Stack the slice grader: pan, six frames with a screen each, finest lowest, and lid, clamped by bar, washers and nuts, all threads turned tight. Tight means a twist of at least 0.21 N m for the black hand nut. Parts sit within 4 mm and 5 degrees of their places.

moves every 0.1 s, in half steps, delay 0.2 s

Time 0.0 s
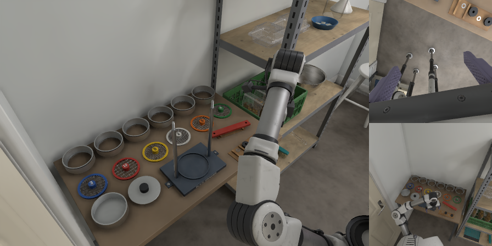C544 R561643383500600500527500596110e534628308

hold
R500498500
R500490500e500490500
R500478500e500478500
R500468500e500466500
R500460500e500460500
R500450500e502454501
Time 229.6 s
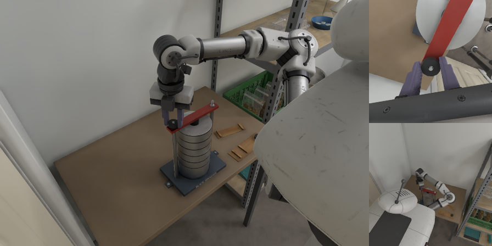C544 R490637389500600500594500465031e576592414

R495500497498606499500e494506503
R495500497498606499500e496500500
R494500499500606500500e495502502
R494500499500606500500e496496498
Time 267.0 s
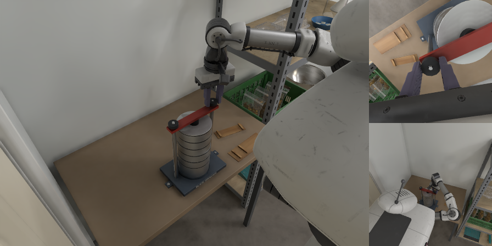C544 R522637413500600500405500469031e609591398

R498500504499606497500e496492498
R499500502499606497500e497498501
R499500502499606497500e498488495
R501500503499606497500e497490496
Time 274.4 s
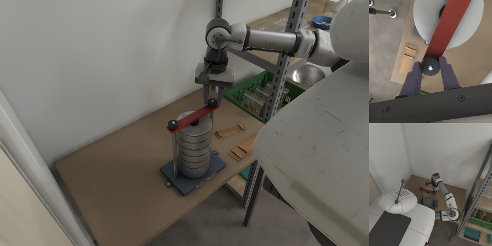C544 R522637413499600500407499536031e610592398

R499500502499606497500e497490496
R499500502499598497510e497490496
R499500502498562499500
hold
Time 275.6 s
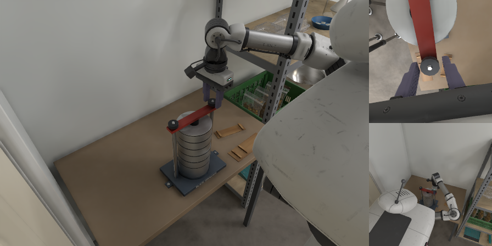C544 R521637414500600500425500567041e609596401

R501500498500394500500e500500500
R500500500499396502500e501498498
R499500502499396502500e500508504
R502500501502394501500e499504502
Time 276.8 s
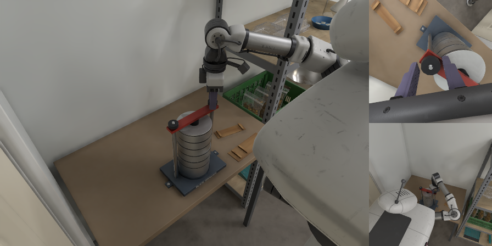C544 R521637414500600500506500400041e608600403

R500500500502394501500e500502500
R500500500500394500500e501496498
R500500500500394500500e499502502
R500500500500394500500e500498500
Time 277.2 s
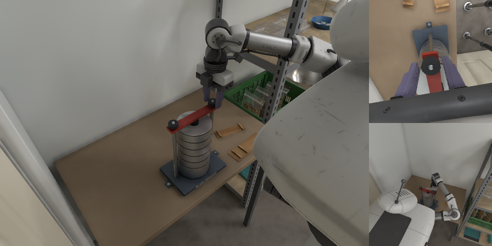C544 R521637414500600500575500433041e608600403

R500500500499394502500e501496498
R500500500499396502500e500500500
R500500500500396500500e501496498
R500500500500394500500e498506504
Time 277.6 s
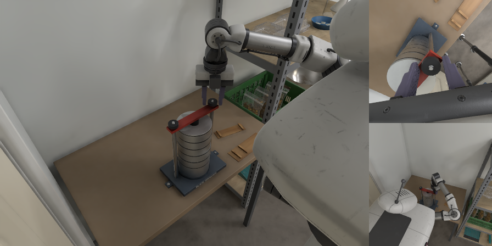C544 R521637414500600500600500506041e608600403

R500500500500394500500e499502502
R500500500499402502500e499512506
R500500500500438500500
hold
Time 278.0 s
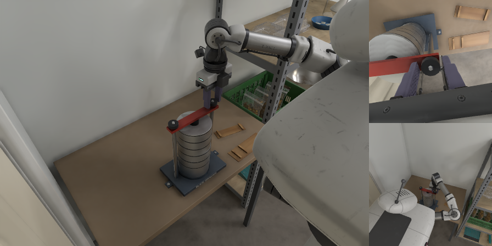C544 R521637414501600500567500574041e608600403

R500500500500496500500
R500500500500500500460
hold
hold
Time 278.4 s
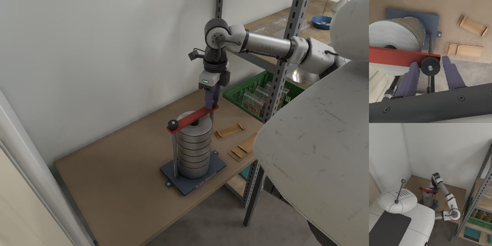C544 R521637414500600500552500585041e608602404

hold
hold
hold
hold
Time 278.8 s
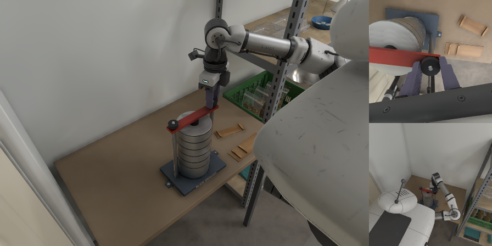C544 R521637414500600500552500585031e608602404

hold
R500500500500544500500
R500500500500588500500e510454473
R500500500500604500500
R500500500501604498500
R500500500501606498500e500476487
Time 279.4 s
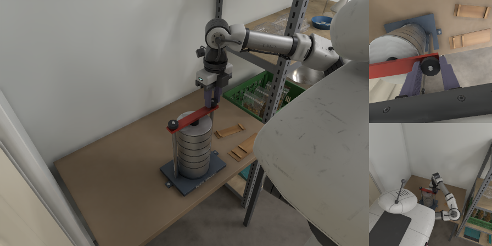C544 R521637414500600500582500557031e609598402

R500500500501606498500e500498500
R498500499499606497500e498494499
R498500499499606497500e497496501
R498500499499606497500e499508506
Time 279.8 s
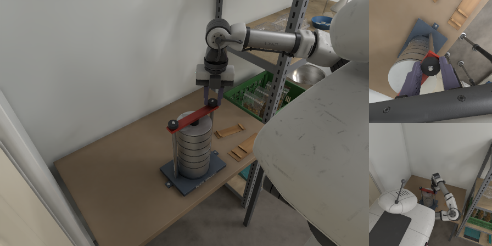C544 R522637414500600500598501483031e610592398

R498500499499604497500e498500504
R498500499498604499500e496500503
R498500499498606499500e496496500
R497500501498606499500e497498501
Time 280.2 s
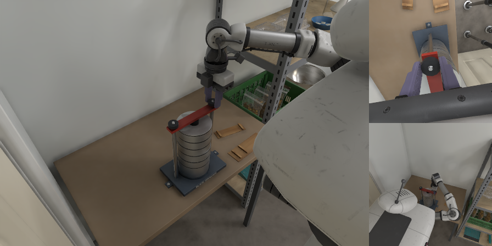C544 R522637414500600501558501418031e610592398

R497500501498606499500e496502503
R497500501498606499500e496496500
R497500501498606499500e496500503
R497500501498606499500e498510508
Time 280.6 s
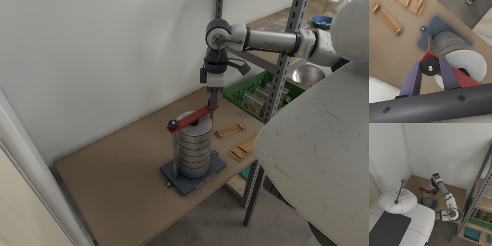C544 R522637414500600501492501400031e610592398

R497500501498606499500e498502504
R496500503500606500500e498504504
R496500503500606500500e501498498
R498500504500604500500e498498499
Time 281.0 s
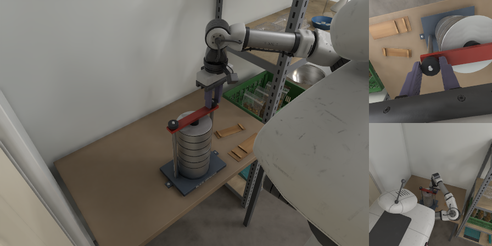C544 R522637413500600500424500435031e609592398

R498500504501604498500e499500502
R498500504501606498500e498496499
R499500502499606497500e497500501
R499500502499606497500e497506505
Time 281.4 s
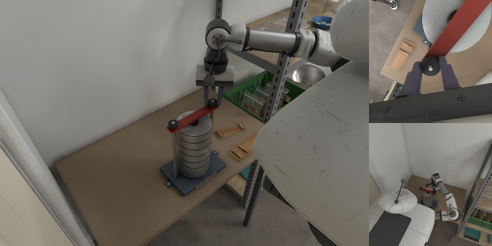C544 R522637413500600500401500517031e610592398

R499500502499606497500e497496501
R499500502499606497500e498480492
R501500503499598497510e497488496
R501500503499562497500
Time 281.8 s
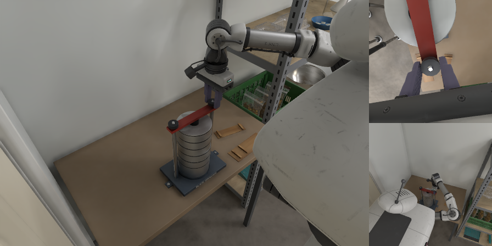C544 R521637413499600500442499582031e610592398

R502500501498524499500
R500500500
R500500500498492499500
R500500500500456500500e498530517
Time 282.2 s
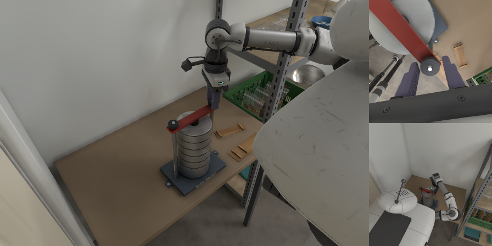C544 R521637414500600500477500597041e610589397

R500500500500416500500
R500500500500398500500
R500500500502394501500
R500502500502394501500e496522512
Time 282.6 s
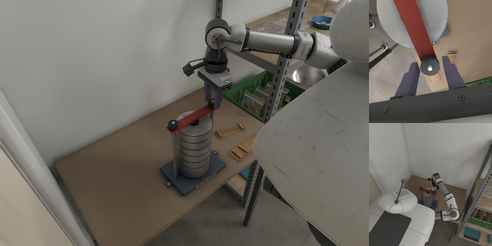C544 R521637414500600500440500580041e609595400

R500500500500394500500e500498500
R500500500500396500500e500498500
R500500500499396502500e501496498
R500500500499394502500e501498498
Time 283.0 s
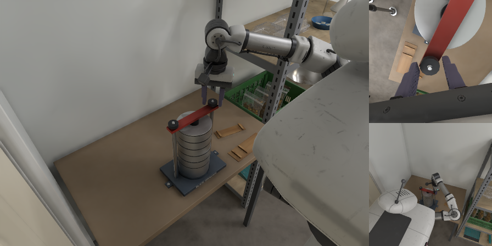C544 R521637414500600500401500514041e608600403

R500500500502394501500e501498498
R500500500502394501500e501498498
R500500500500394500500e499502502
R500500500499394502500e501498498
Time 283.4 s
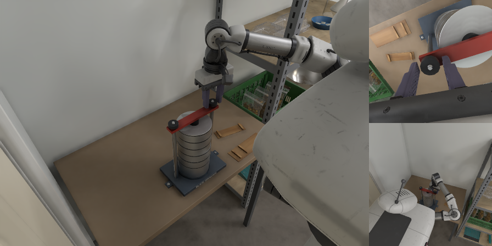C544 R521638414500600500420500440041e608600403

R500500500499394502500e500500500
R501500498500396500500e501496498
R500500500500394500500e497508505
R500500500499394502500e501506503
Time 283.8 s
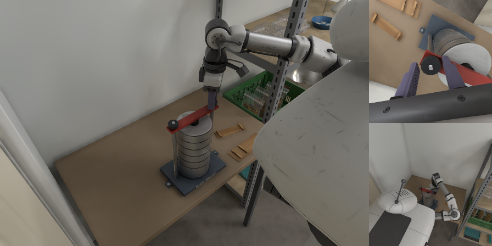C544 R521637414500600500486500401041e608600403

R500500500499394502500e501498498
R500500500502396501500e500502500
R500500500502396501500e501498498
R500500500499394502500e500500500
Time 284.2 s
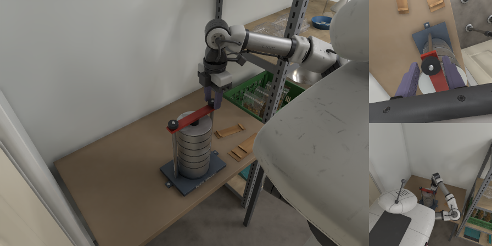C544 R522638414500600500560500420041e608600403

R500500500499394502500e500500500
R500500500500394500500e501496498
R500500500500402500500e498496499
R500500500500438500500
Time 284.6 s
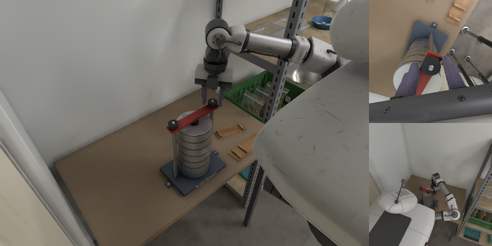C544 R521637414500600500599500486041e608601403

hold
R500500500500496500500
R500500500500500500460
hold
